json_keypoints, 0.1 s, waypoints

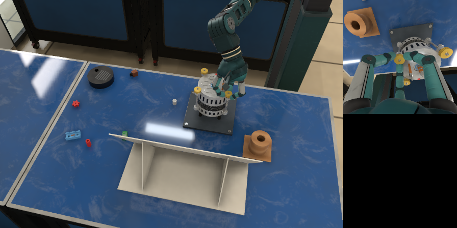R 228 502 177, 0 0 -100, 70 -71 0, 21, tips 0 -20 151, 15 9 151, -16 9 151. Base. Camera 341 1256 981, 7 -62 -78, -100 -10 -1
{"arm": {"points": [227.9, 502.7, 296.9, 213.7, 516.8, 176.8, 242.5, 487.8, 177.0], "thumb": [0.0, -19.8, 151.4], "index": [15.4, 8.9, 151.0], "middle": [-16.1, 9.3, 151.1]}, "base": [0.0, 0.0, 0.000]}

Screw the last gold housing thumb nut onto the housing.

{"arm": {"points": [227.1, 503.5, 297.4, 226.0, 516.4, 177.4, 227.8, 489.6, 177.5], "thumb": [0.0, -14.8, 149.4], "index": [7.6, 5.0, 147.1], "middle": [-8.1, 4.3, 147.1]}, "base": [-0.8, 0.0, 0.000]}
